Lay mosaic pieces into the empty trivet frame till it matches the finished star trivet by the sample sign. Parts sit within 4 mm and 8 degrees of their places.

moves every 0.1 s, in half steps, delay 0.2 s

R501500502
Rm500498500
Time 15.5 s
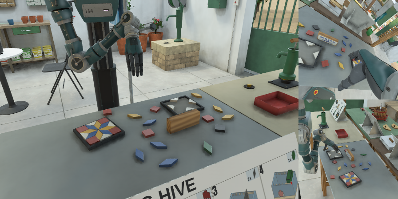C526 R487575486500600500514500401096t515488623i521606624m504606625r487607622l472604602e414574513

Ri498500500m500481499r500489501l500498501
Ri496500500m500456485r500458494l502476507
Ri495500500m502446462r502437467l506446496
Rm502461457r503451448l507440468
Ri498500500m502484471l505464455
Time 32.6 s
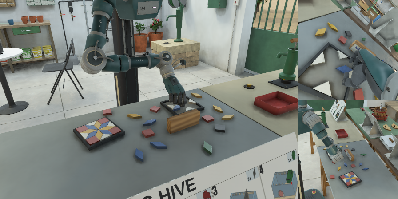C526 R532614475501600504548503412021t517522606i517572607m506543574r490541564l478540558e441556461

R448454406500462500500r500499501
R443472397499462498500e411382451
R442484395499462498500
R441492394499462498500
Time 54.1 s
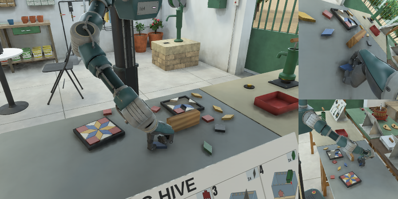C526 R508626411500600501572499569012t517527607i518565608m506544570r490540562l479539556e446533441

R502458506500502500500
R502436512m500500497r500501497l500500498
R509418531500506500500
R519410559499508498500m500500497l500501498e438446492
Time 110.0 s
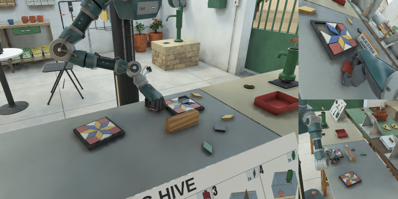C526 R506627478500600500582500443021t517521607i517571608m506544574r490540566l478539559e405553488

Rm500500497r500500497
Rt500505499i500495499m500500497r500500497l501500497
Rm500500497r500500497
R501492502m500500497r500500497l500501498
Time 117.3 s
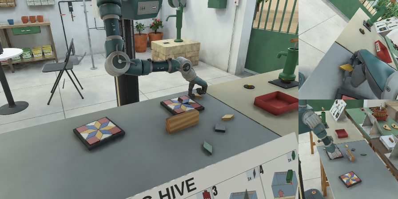C526 R564626514499600499593501537012t517527606i518565608m506544571r490540563l479539557e465566475

R501494502m500500497r500500497l500500498
R501482502m500500497r500500497l500500498
R497462499500506500500
R490444495500518500500m500500497r500501498l500501498
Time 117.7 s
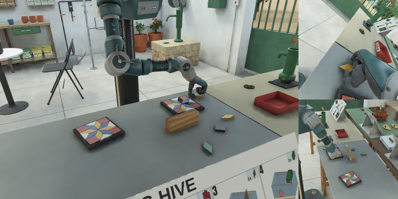C526 R564625514499600499593501537012t517527607i518565608m506544567r490540559l479540554e465566474

R472440480500532500500
R448446461500546500500
R426464441498554501500m500501498r499501499l500501499
R415482434498556501500
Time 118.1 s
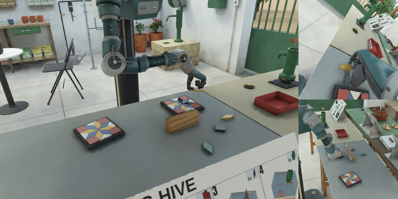C526 R558614509500600500599500517012t517527607i518565608m506544564r490541558l479541552e456567475

R418506436498554501500
R429526442498550501500r500501499l500500499e418494525
R449538459498540501500
R471540478498526501500
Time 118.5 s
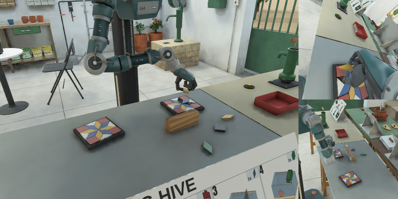C526 R542613496500600500598500479012t517527607i518565608m506545563r490542557l478542551e437566480

R487530494498514501500
R498516501
hold
hold
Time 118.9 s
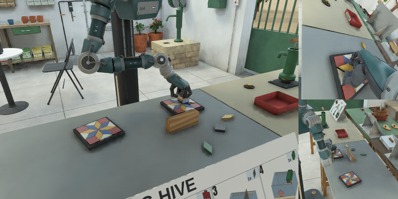C526 R539619493500600499594500467012t517527607i518565608m506545563r490542556l478542551e433567484

hold
R499502504504500501500
R499504504509500501500
R499508503
R499510503
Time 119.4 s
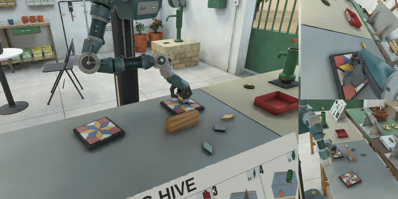C526 R539620493499600501594501467012t517527607i518565608m506545563r490542556l478542551e433566483

R499508503
R501504502
R501502502
hold
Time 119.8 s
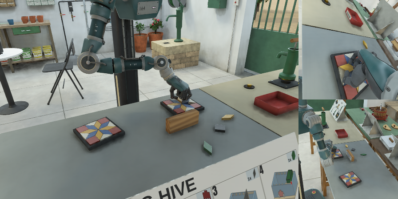C526 R538622493499600503594502467012t517527607i518565608m506545563r490542556l478542551e433566483

hold
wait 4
R499500503t500502499i500497499
Rt501500500i500499500
Rt500499500i500501500
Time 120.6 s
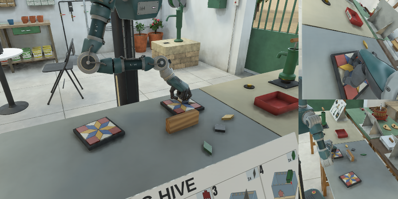C526 R538622493499600503594502467012t517527607i518565608m506545563r490542556l478542551e433566484

Rt499498500i500502500
Rt499497500i500503500
Ri500504500m500499503r500499502l500499502
Rt500499499m500499507r500499504l500499503
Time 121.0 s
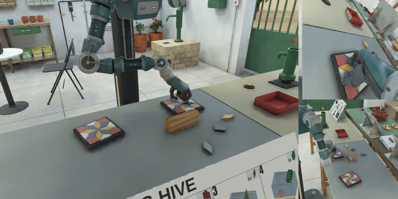C526 R538622493499600503594502467015t517525607i517567608m506545563r490542556l478542551e433566484

Ri499502499m500498507l501497504
Rm500500506r500499506l501499505
Rm500500505
R501492502r500499505l500500503
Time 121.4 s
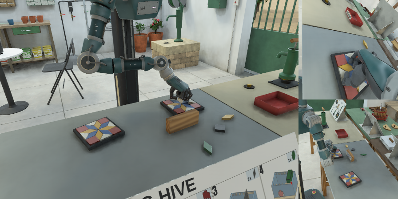C526 R538622493499600503594502467017t517524606i517570608m506543571r490541561l478539555e433566484

R501480504r500500502
R509466497500502500500t500497500i500503500r500500502l500500502
R524456485500506500500
R547456466500514500500i500502500
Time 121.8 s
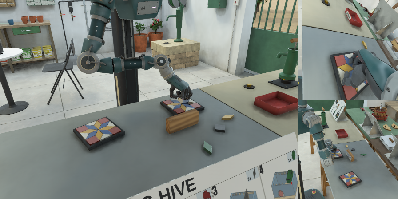C526 R539618493499600503594502467018t517523606i517571608m506543574r490540565l478539559e433566483

R571466448497520499500l501500500
R587478433497522499500
R591488428498524501500e593508488
R593494427498524501500e597502487
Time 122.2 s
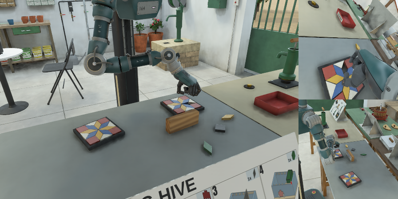C526 R549612485500600503591501458022t517521606i517573608m506543574r490540566l479539559e441568482

R593500427496524499500e597498491
R592506429496524499500
R590512430496524499500
R583522435496522499500
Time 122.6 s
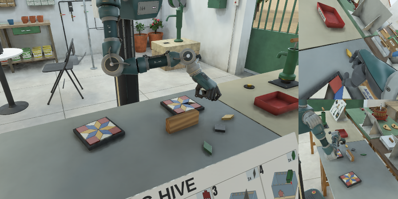C526 R568611470500600502583501444022t517521606i517573608m506543574r490540566l479539559e460569480

R573536442496520499500
R553542458497518499500
R529542479497512499500
R511530494497506499500
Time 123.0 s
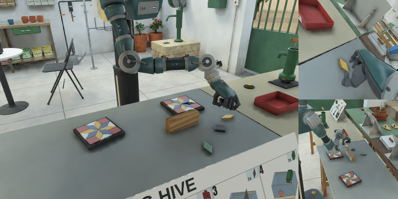C526 R585617457499600500572501431022t517521606i517573608m506543574r490540566l479539559e483566482

R502514499
hold
hold
R499500503
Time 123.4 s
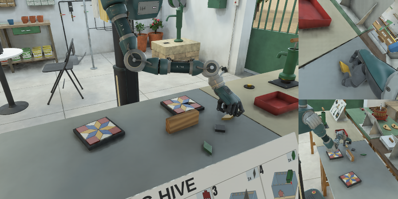C526 R586621456500600499570500429022t517521606i517573608m506543574r490540566l479539559e485565483

R499502503
R499512504
R498522507503500501500t500503500i500497500
R498522507t500505500i500495500
R499516503i500495500
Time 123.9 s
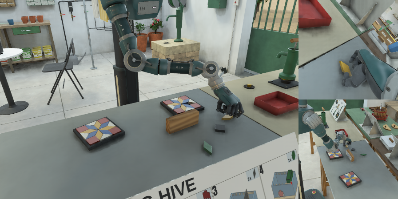C526 R586624456499600500570500429021t517522606i517572608m506543574r490540566l479539559e485566483

R501508502i500495500
Rt500502500i500495500
Ri501495500
Rt500499500i500499500
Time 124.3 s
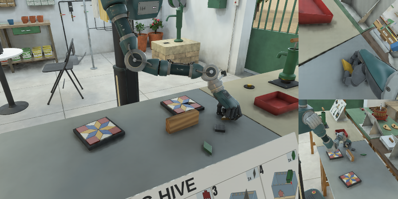C526 R586626456499600501570501429013t517526606i517566608m506543574r490540566l479539559e486566484

Rt500501499i500498498m500500498r500500498l500500499
Rt501503499i501497498m500500497r500500497l500500497
Rm500500497r500500497
Rt501505499i501495499m500500497r500500497l501500497
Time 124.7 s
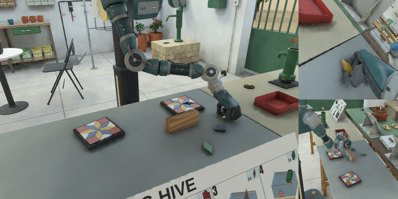C526 R586626456499600500570501429012t517526606i518565607m506543572r490540565l479539558e486566484

Rm500500497r500500497
R501492502t500504498m500500497r500500497l501501498
R501482502m500500497r500500497l500500498
R496464506500504500500e492500490
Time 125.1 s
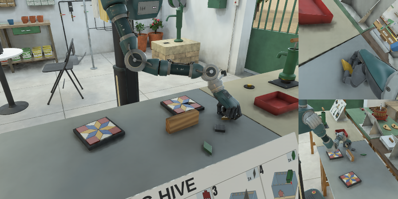C526 R586625456499600500570501429012t518527607i518565608m506543568r490540561l479540555e486566484

R486446514500508500500i501494497m500500497r500501497l500500498e482504491
R466438529498512501500e465512504
R439444549498514501500
R415462566500516500500m500501498r499501499l500501499
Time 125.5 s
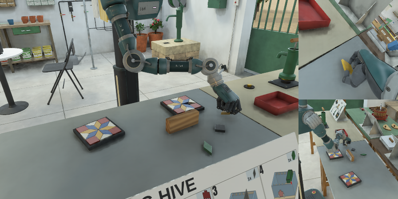C526 R584618458499600500568501427012t518527607i518565608m506543565r490540558l479540553e484566482

R404480572500518500500
R403496574501520502500
R405504574501520502500m500501499r500501499l500501499e424520548
R410516570499518503500e426514543
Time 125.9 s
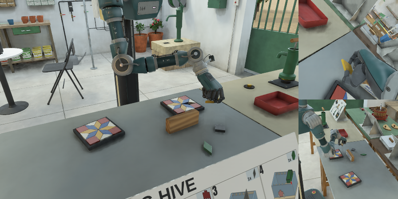C526 R568611470500600500559500419012t518527607i518565608m506544563r490541557l478541552e470571488

R418528563498516501500e432508543
R439538549501514502500e448506538
R464538530501510502500
R486530514
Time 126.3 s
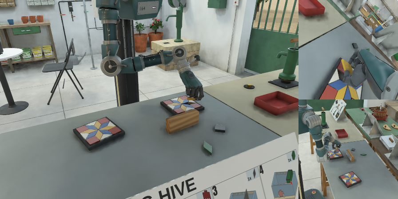C526 R549615483500600500547500412012t518527607i518565608m506545562r490542556l478542551e453575500

R496516506
hold
hold
hold
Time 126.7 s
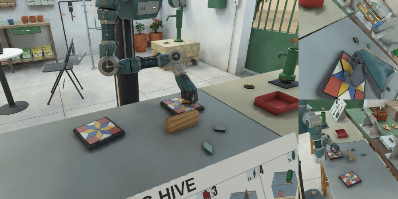C526 R547619484499600500545500411012t518527607i518565608m506545562r490542556l478542551e451575501

hold
R500502500513504508500
R500504500527504516500
R501506502524504515500
R501508504
hold
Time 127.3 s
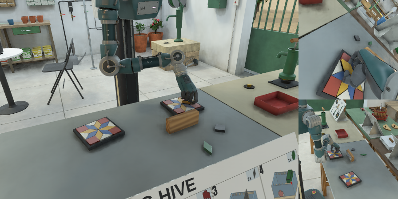C526 R547620485493599511543513411012t518527607i518565608m506545562r490542556l478542551e455575501

hold
R504498501
R508500499
hold
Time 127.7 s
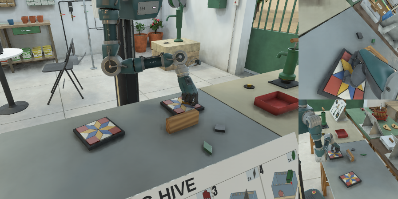C526 R547621485491599513543516411012t518527607i518565608m506545562r490542556l478542551e456575501

R503500503497500499500
R498502505485500493500
R494502506474500488500
R494502508480498490500
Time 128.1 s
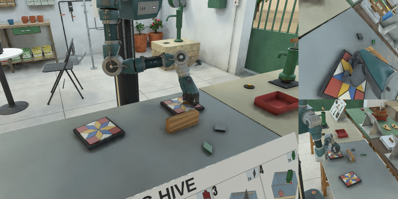C526 R548621484492599512543514411012t518527607i518565608m506545562r490542556l478542551e456575501

R498502505
R501502502497500499500
hold
hold
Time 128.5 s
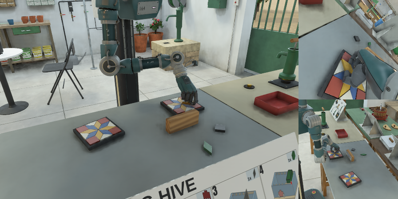C526 R547621485497600501544502410012t518527607i518565608m506545562r490542556l478542551e453575503

hold
Rt499503499i500495499r500501500
Rt500501500i500498500
Rt500499500i500501500r500499500
Rt500498500r500499500
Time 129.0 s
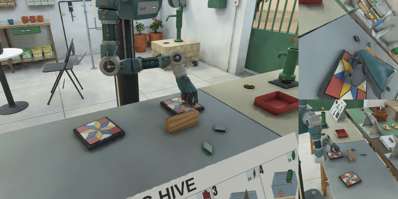C526 R547622485498600500543501410012t517527607i517565608m506545562r490543556l478542551e453575503

Rt500497500i500502499
Rt500497500i500504500m500499502r500500502l500499501
Rm500498507r500500504l500499503
Ri499502500m500498507r500499503l501498504
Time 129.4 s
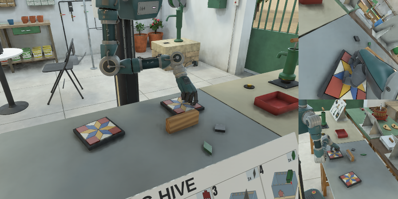C526 R547621485498600500543501410016t518525607i518567608m506545562r490542556l478542551e453575503

Rt499500500m500499507r500499506l500500504
R501498502m500500505l500499502
R501496502m500501504r500500504l500500502
R501486502r500500502
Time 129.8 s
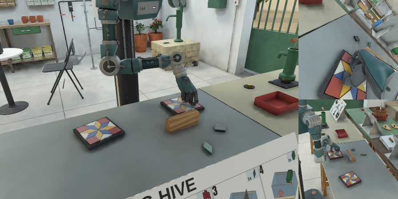C526 R547621485498600500543501410017t517523607i517570608m506543570r490541561l478540555e453575503

R501474502t500498500i500503500r500500502l501500502
R501450502t499493500i499508499e503498490
R501430502499500498500t498489505i498511505l500500502e507498489
R501414502e509498490
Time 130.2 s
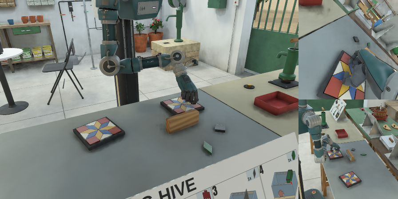C526 R547618485498600501543502410020t517522607i517571608m506544574r490540565l479540557e453575502

R501412502497500499500e515500495
R501426502497500499500e518500496
R501448502l501499501e513500495
R499474503
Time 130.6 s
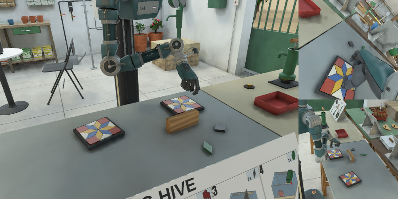C526 R547601484499600500543500410035t515512612i515581613m506544574r490541566l478540559e455575501

hold
hold
hold
hold
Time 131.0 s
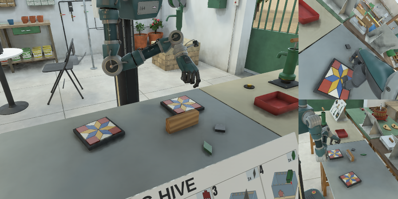C526 R547596484499600500543500410035t515512612i515581613m506544574r490540566l479539560e456575500

hold
hold
hold
hold
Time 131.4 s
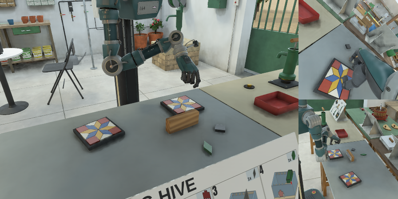C526 R547597484499600500543500410035t515512612i515581613m506544574r490540566l479539560e456575500

hold
hold
hold
hold
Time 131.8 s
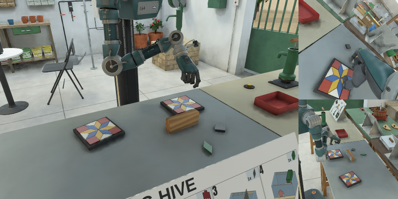C526 R547597484499600500543500410035t515512612i515581613m506544574r490540566l479539560e456575500

done
